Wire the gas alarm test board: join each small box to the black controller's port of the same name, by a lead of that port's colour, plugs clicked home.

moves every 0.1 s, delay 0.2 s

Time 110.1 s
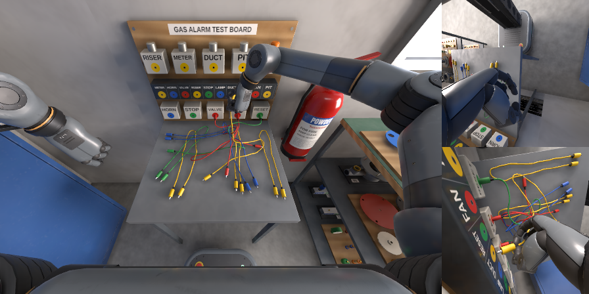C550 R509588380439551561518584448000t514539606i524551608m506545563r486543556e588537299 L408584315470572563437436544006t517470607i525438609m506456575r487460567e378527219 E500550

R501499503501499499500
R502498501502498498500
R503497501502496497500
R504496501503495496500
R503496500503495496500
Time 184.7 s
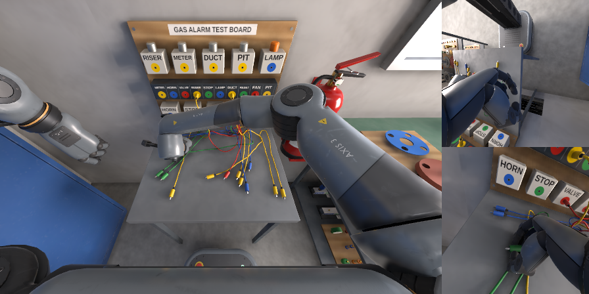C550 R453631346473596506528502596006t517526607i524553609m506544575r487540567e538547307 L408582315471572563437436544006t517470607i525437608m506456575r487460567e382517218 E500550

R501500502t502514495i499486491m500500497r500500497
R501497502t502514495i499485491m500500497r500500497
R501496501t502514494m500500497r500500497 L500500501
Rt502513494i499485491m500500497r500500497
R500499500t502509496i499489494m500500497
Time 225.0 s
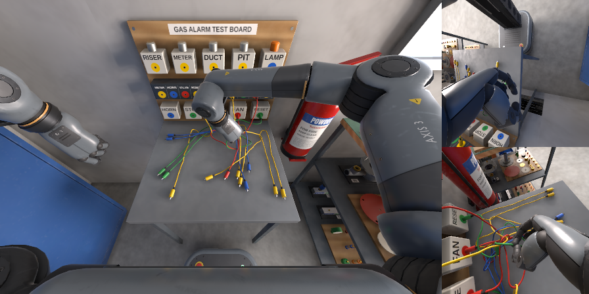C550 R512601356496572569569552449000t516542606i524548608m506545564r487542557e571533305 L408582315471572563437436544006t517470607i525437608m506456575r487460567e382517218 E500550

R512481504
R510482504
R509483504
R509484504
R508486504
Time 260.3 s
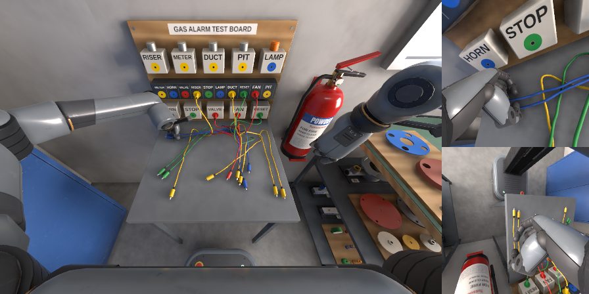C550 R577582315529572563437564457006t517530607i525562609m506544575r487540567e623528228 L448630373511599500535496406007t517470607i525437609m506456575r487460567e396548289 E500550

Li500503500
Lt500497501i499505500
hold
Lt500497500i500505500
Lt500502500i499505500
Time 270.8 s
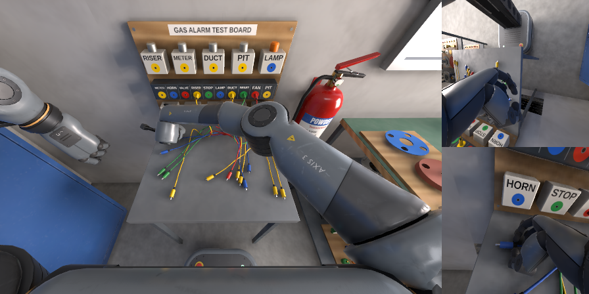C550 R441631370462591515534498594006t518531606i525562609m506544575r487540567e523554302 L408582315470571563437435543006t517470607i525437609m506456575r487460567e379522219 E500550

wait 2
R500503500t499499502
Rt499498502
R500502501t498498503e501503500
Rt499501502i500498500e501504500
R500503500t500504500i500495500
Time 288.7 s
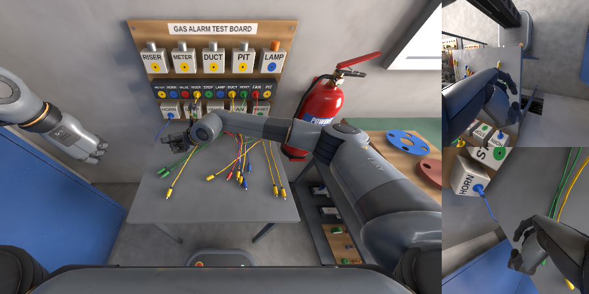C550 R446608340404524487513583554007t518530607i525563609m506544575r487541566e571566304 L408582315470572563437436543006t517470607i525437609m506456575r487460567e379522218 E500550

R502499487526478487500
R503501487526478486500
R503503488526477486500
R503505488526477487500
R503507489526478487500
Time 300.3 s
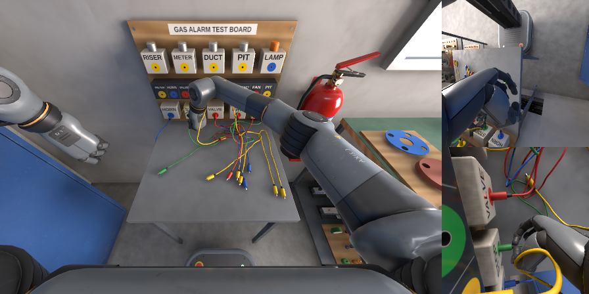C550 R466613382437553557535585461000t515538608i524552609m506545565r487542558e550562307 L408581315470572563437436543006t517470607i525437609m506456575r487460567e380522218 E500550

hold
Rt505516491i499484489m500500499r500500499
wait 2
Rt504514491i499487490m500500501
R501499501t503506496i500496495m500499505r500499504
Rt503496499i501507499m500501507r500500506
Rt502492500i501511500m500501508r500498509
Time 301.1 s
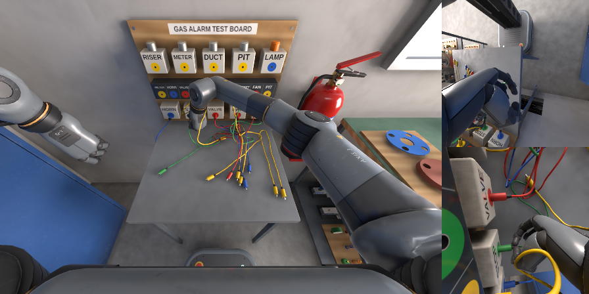C550 R466613381437553557536585461000t515538608i524552609m506544564r486543557e550562307 L408582315470572563437436543006t517470607i525437609m506456575r487460567e380522218 E500550

Rt502491500i501511500m500500506
Rt501492500i501506501m500499505
hold
hold
hold
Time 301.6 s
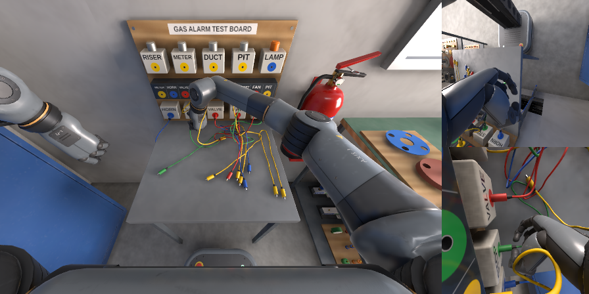C550 R466613382437553557536585461008t518529607i525563609m506544574r487540566e550562307 L408582315470572563437436543006t517470607i525437609m506456575r487460567e379522218 E500550

hold
R502499498t500500501
R504497495t500501501
R507494490
R509492483t500502500
R508491478t499502499
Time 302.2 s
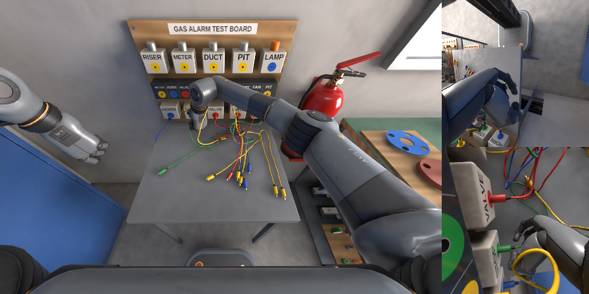C550 R467612380437553557536585461009t518528608i525563609m506544575r487540566e554562307 L408582315470572563437436543006t517470607i525437609m506456575r487460567e380522218 E500550

R503491474
R497491471499499502500
R494491470499498506500
R492492471498496510500
R490494473496495512500
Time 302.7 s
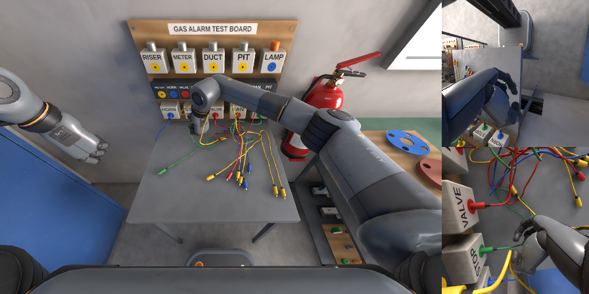C550 R469607366435551557534586461007t517530607i525563609m506544575r487540566e565561306 L408582315470572563437436543006t517470607i525437609m506456575r487460567e380522218 E500550

R489495476495495514500
R488497478495495515500
R486497479495496515500
R486497480494497514500
R485497481493497514500
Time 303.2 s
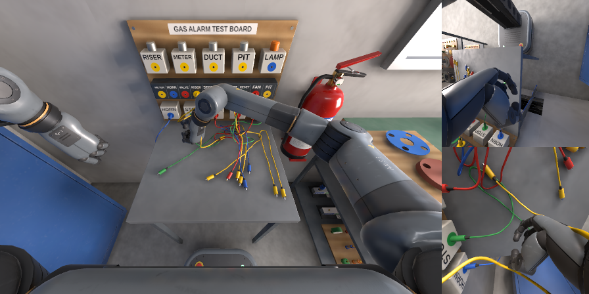C550 R462604352420537547515589457007t517530607i525563609m506544575r487540566e572570303 L408582315470572563437436543006t517470607i525437609m506456575r487460567e380522218 E500550

R483499482493497514500
R482499482492498514500
R482500482491499513500
R481500482491499513500
R480500483491500512500
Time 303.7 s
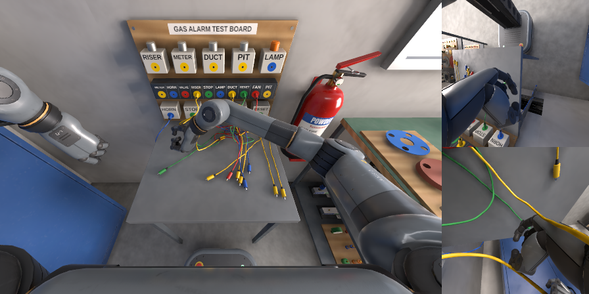C550 R452602342411521540495583445007t517530607i525563609m506544575r487540566e572582298 L408582315470572563437436543006t517470607i525437609m506456575r487460567e380522218 E500550

R480501483492500509500
R481502484494500506500
R482502486496500504500
R485502488
R490502491
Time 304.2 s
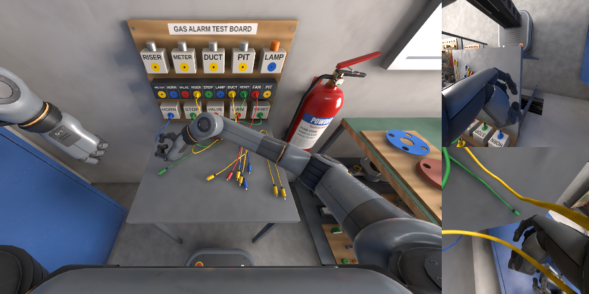C550 R441603333408511537481572433007t517530607i525563609m506544575r487540566e566590295 L408582315470572563437436543006t517470607i525437609m506456575r487460567e380522218 E500550

R496501496
hold
hold
hold
R496498499494502499500
R491496498487504498500
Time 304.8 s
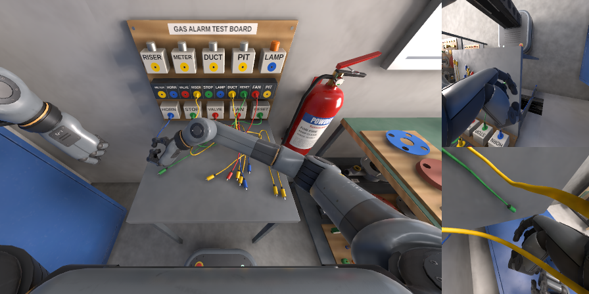C550 R438604330408510537481572433007t517530607i525563609m506544575r487540566e564590295 L408582315470572563437436543006t517470607i525437609m506456575r487460567e380522218 E500550

R489495498485504497500
R490496498484504497500
R490496498484505497500
R490496498485505497500
R490495498485504497500
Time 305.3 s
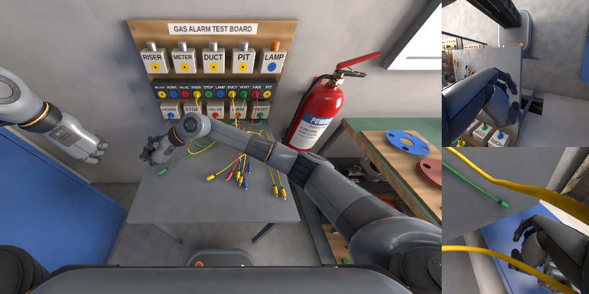C550 R433602329411523540478554419007t517530607i525563609m506544575r487540566e557587298 L408582315470572563437436543006t517470607i525437609m506456575r487460567e380522218 E500550

R490496499485504497500
R490495499485504498500
R490495498485505498500
R490496498485505497500
R490496499485504497500
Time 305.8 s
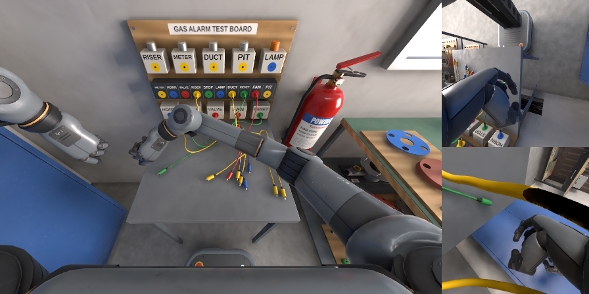C550 R428600328416539538473530408007t517530607i525563609m506544575r487540566e549584299 L408582315470572563437436543006t517470607i525437609m506456575r487460567e380522218 E500550

R490496499485504497500
R491496499486504498500
R495497499492503499500
hold
R500500500500500500500
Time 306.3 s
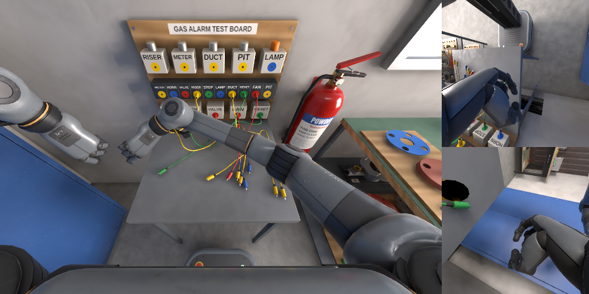C550 R423599327421553532466506406007t517530607i525563609m506544575r487540566e543582299 L408582315470572563437436543006t517470607i525437609m506456575r487460567e380522218 E500550

R500500500
hold
R501497499500500502500
R503491498499501507500
R506485498499502512500
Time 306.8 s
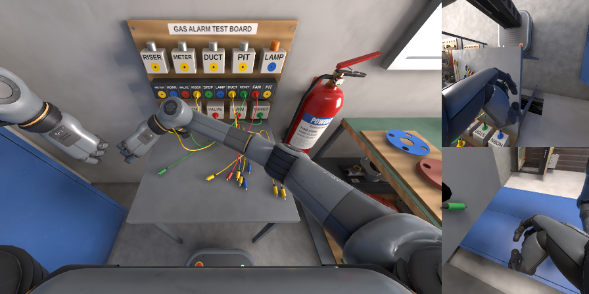C550 R423598327421553532466505406007t517530607i525563609m506544575r487540566e543582299 L408582315470572563437436543006t517470607i525437609m506456575r487460567e380522218 E500550

R508481498499502514500
R509481498498502514500
R509481497498502515500
R509481497499503515500
R511481498499503514500
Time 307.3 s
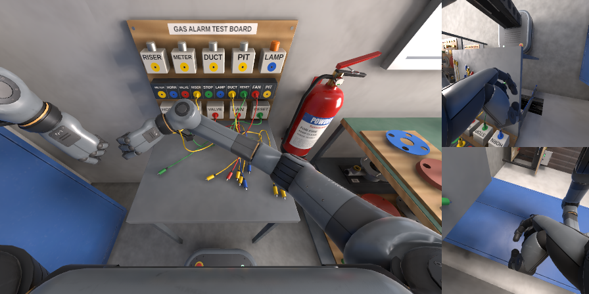C550 R426589326412535533463494407007t517530607i525563609m506544575r487540566e549592294 L408582315470572563437436543006t517470607i525437609m506456575r487460567e379522218 E500550

R512481498498502514500
R513481498498502515500e509515487
R513480498498502515500e511511489
R514481498499502514500e510511489
R515481498499502514500e508512487
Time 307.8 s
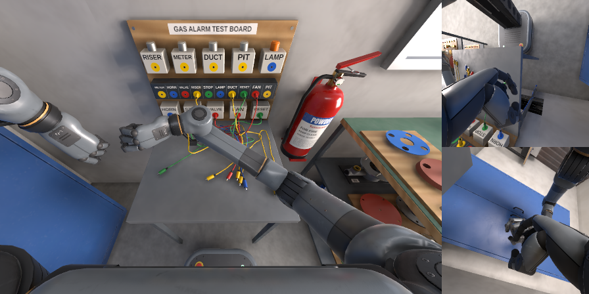C550 R432578325408511537462481410007t517530607i525563609m506544575r487540566e555601287 L408582315470572563437436543006t517470607i525437609m506456575r487460567e380522218 E500550

R513482500498502514500e503513486
R510483501498502515500e497514485
R507484502499502515500e494512486
R506486502499502512500e494509489
R503492501499502507500e497505494
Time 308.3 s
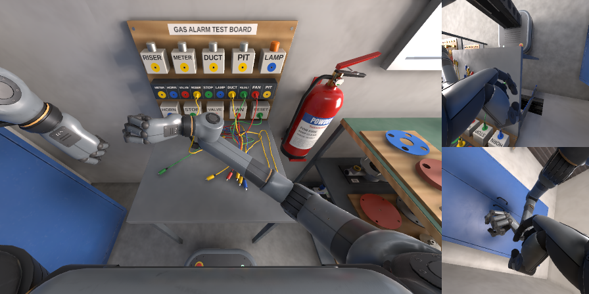C550 R439567325409487540465468412007t517530607i525563609m506544575r487540566e556608280 L408582315470572563437436543006t517470607i525437609m506456575r487460567e379522218 E500550

Re499502498
R500500500500500500500
hold
R500500499501500499500
R498498495506499496500
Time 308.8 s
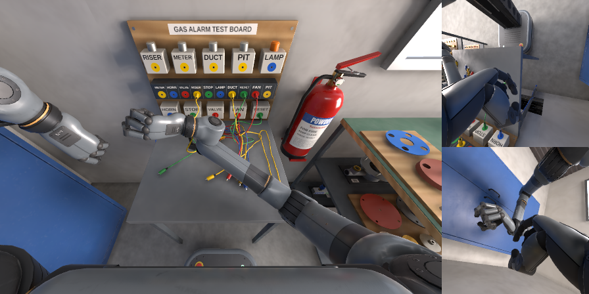C550 R440564325412480542467465413007t517530607i525563609m506544575r487540566e555609278 L408582315470572563437436543006t517470607i525437609m506456575r487460567e380522218 E500550

R497497492510498492500
R498498490511498491500
R498500489511498491500
R499503488511498491500
R500506487511498491500
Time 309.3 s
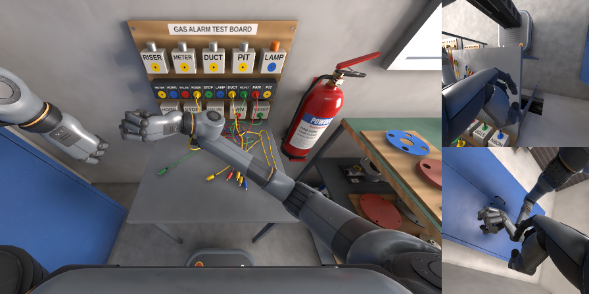C550 R439563322409484537466481408007t517530607i525563609m506544575r487540566e560603285 L408582315470572563437436543006t517470607i525437609m506456575r487460567e380522218 E500550

R500507486511498491500
R501509486511498491500
R502511485511498491500
R502513485510498492500
R502515484511498492500
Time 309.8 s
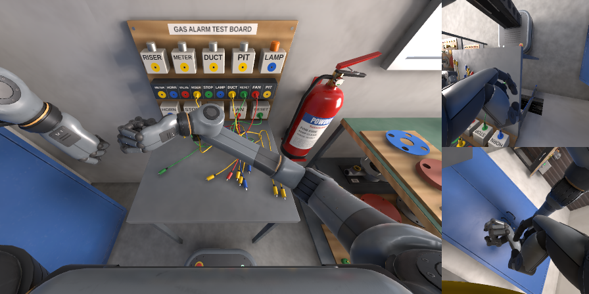C550 R439568314405493532468507406007t517530607i525563609m506544575r487540566e566595291 L408582315470572563437436543006t517470607i525437609m506456575r487460567e380522218 E500550

R503516483511498491500
R504517483511499491500
R504517483510498491500
R503516482508498493500
R503514481506499495500
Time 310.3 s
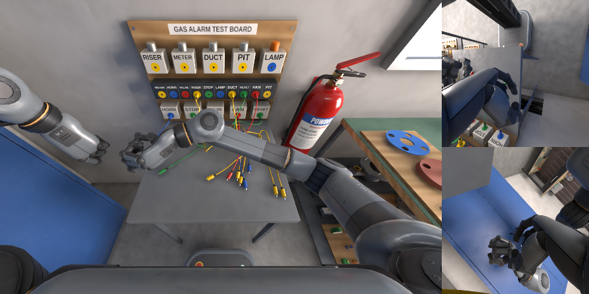C550 R440577305404502528473531409007t517530607i525563609m506544575r487540566e572588294 L408582315470572563437436543006t517470607i525437609m506456575r487460567e380522218 E500550

R503511480503499497500
R502509479
R501508478
R501508477
R501509477
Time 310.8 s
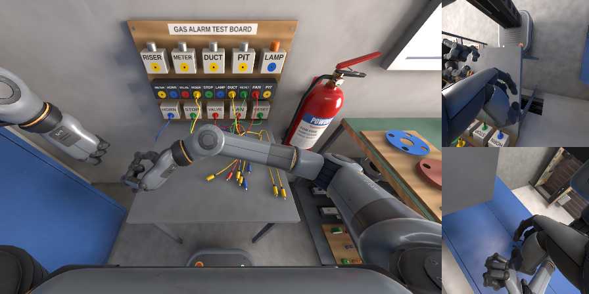C550 R441583294404506527478539411007t517530607i525563609m506544575r487540566e576587294 L408582315470572563437436543006t517470607i525437609m506456575r487460567e379522218 E500550

R501508479
R501504488
hold
hold
hold
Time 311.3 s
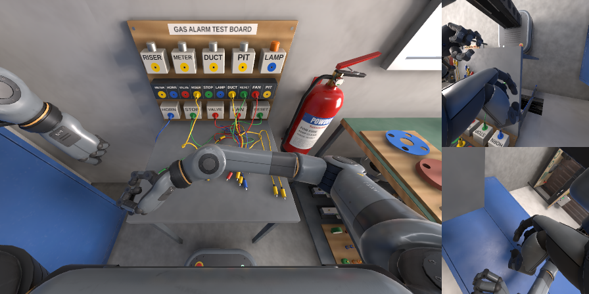C550 R442587285404506527477539411007t517530607i525563609m506544575r487540566e577587293 L408582315470572563437436543006t517470607i525437609m506456575r487460567e379522218 E500550

hold
hold
hold
hold
R501500501501500500500
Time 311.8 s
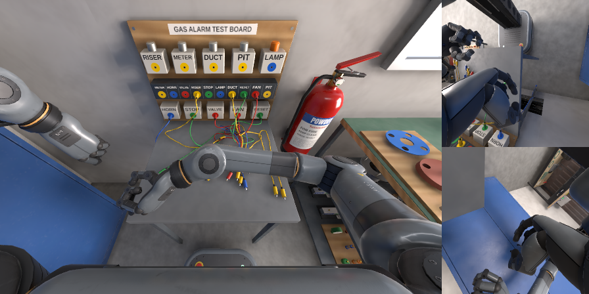C550 R442587285404506527478539411007t517530607i525563609m506544575r487540566e577587293 L408582315470572563437436543006t517470607i525437609m506456575r487460567e380522218 E500550

R504498510506499499500
R508497520511497498500
R511502528519494496500
R512507531526492495500
R512509534531489493500
R512510533533488492500
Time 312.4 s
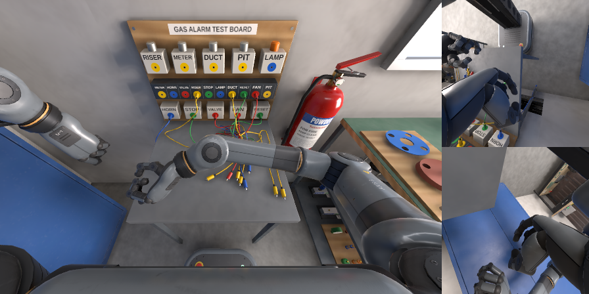C550 R445587294402505521486559421007t517530607i525563609m506544575r487540566e579582295 L408582315470572563437436543006t517470607i525437609m506456575r487460567e379522218 E500550

R512510532533487491500
R512511531532486489500
R511511530533485488500
R510511529532484487500
R510510529530484485500
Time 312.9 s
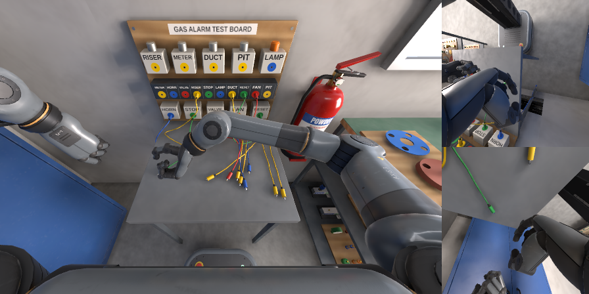C550 R452593311401515501514595470007t517530607i525563609m506544575r487540566e579569301 L408582315470572563437436543006t517470607i525437609m506456575r487460567e379522218 E500550

R510510528529484484500
R509510527529483483500
R509512527528483481500
R508512527527484479500
R508513526525484478500
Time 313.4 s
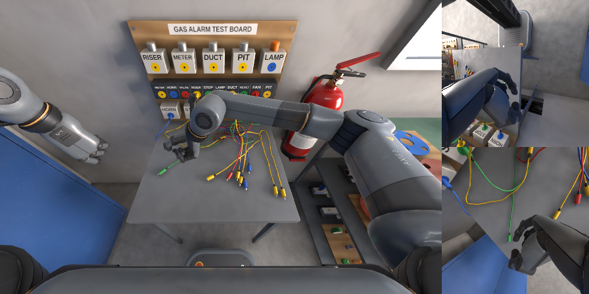C550 R458600326413547487541585533007t517530607i525563609m506544575r487540566e574555305 L408582315470572563437436543006t517470607i525437609m506456575r487460567e379522218 E500550

R508514526524485477500
R508516527523485475500
R508518527521487475500
R507520526520488475500
R506521522516491478500
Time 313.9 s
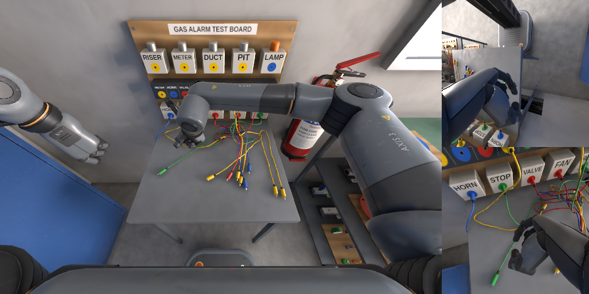C550 R464609342445584495551538577007t517530607i525563609m506544575r487540566e561543308 L408582315470572563437436543006t517470607i525437609m506456575r487460567e379522218 E500550

R505522518513493481500
R504523513508496489500
R504522509503499496500
R503515505
R501505501500500500500
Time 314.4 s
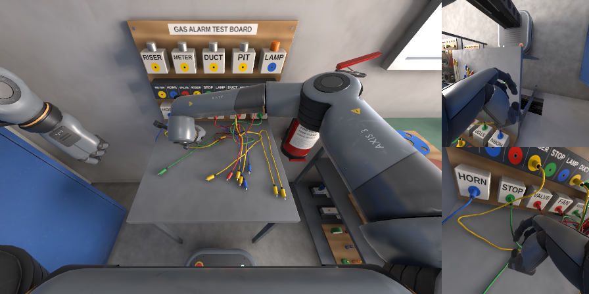C550 R468621353475596511546502589007t517530607i525563609m506544575r487540566e550544308 L408582315470572563437436543006t517470607i525437609m506456575r487460567e380522218 E500550

hold
hold
hold
R497504501500499500500
R493507502500498500500
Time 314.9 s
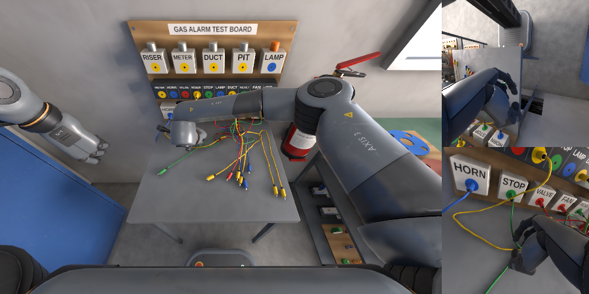C550 R469624354475596511546502589007t517530607i525563609m506544575r487540566e549544308 L408582315470572563437436543006t517470607i525437609m506456575r487460567e380522218 E500550

R492509502500498500500
R492509502500498500500
R494510501
R497511500
R499511500i500499499
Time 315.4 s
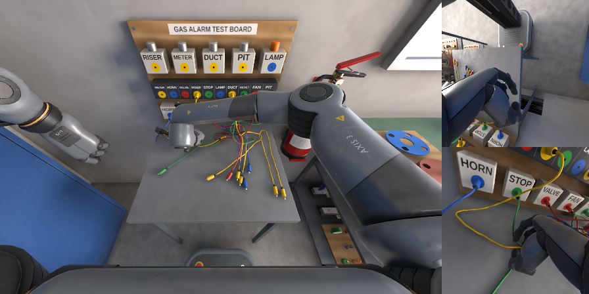C550 R465628355475596510543502590007t517530607i525563609m506544575r487540566e545548308 L408582315470572563437436543006t517470607i525437609m506456575r487460567e380522218 E500550

R499509500
R499506499i500499500
R500507499
Rt500503501i499496500
hold
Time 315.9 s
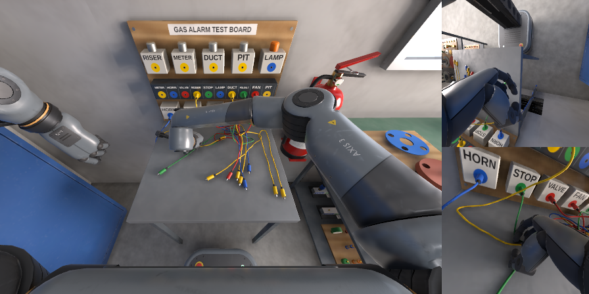C550 R464631355475596511543501590006t517531606i525563609m506544575r487540566e544549308 L408582315470571563437435543006t517470607i525437609m506456575r487460567e379522219 E500550

Ri500500501
Rt500502501i500501500
Rt500502501
hold
Rt500502501
R500506501
hold
Rt499502501
hold
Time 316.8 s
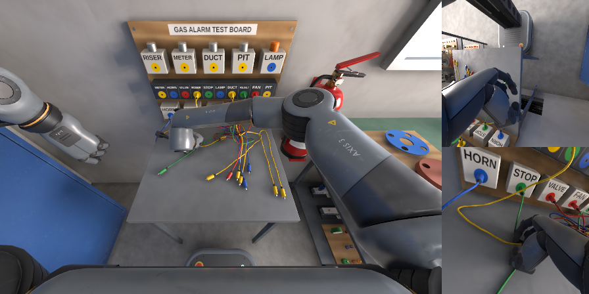C550 R464631355475596511543501590001t518536606i525563609m506544575r487540566e544549308 L408582315470571563437435543006t517470607i525437609m506456575r487460567e379522219 E500550

Ri500500501
Rt500497501
Rt501502499i500495498m500500499r500500499
Rt501508496i499490495m500500497r500500497
Rt502513494i499487493
R500503499t501511496m500500497r500500497
R499498497i499491497m500500497r500500497
R499496497m500500497
Rt500508497i499490496m500500497r500500497
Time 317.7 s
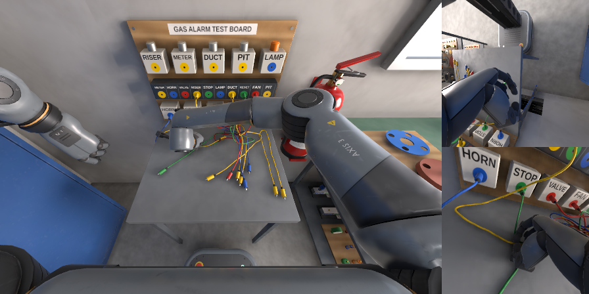C550 R465632355475596511543501590000t519542604i525557605m506544572r487541563e544549308 L408582315470572563437436543006t517470607i525437609m506456575r487460567e379522218 E500550

Ri499491496m500500497r500500497
Rt500504499i500494498m500500497
Rt500503500i500496499m500500497r500501497
Rt500503499i500495498m500500497
Rt500504499m500500497
